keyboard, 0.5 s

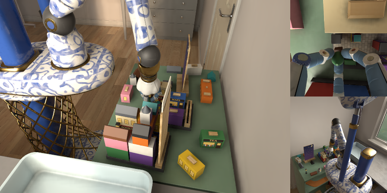R 6 566 642, -1 97 24, 72 17 -67, 18, tips 0 -18 147, 13 7 147, -16 9 147. Base. Camera 649, -1 65 76, 100 1 0

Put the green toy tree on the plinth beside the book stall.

> d1 f8 s1 k6 e7 j2 x15
